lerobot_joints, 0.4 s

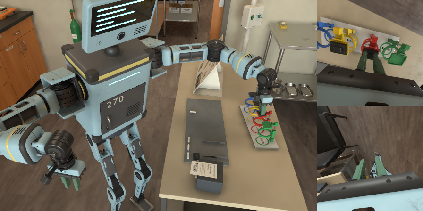R joints 111 84 -92 125 94 -96 -85, 334 -403 205, 0 -2 -100, -80 -59 1, 29. L joints 109 62 -105 66 92 -78 -129, 524 565 145, 9 8 -99, 74 -67 1, 19. Torso joints 500. Base. Camera 968 -537 992, -60 52 -60, 66 75 -1
{"right_j1.pos": 110.9, "right_j2.pos": 83.6, "right_j3.pos": -92.0, "right_j4.pos": 124.8, "right_j5.pos": 94.2, "right_j6.pos": -95.9, "right_j7.pos": -85.1, "right_grip.pos": 26, "left_j1.pos": 108.7, "left_j2.pos": 62.4, "left_j3.pos": -105.4, "left_j4.pos": 65.9, "left_j5.pos": 91.9, "left_j6.pos": -78.1, "left_j7.pos": -128.6, "left_grip.pos": 17, "t1.pos": 500.3, "forward.pos": 0.0, "left.pos": 0.0, "turn_left.pos": 0.0}

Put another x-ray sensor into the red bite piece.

{"right_j1.pos": 110.9, "right_j2.pos": 83.6, "right_j3.pos": -92.0, "right_j4.pos": 124.8, "right_j5.pos": 94.2, "right_j6.pos": -95.9, "right_j7.pos": -85.1, "right_grip.pos": 26, "left_j1.pos": 108.6, "left_j2.pos": 62.5, "left_j3.pos": -105.2, "left_j4.pos": 65.7, "left_j5.pos": 92.3, "left_j6.pos": -78.1, "left_j7.pos": -129.0, "left_grip.pos": 32, "t1.pos": 500.3, "forward.pos": -0.1, "left.pos": 0.1, "turn_left.pos": 0.0}
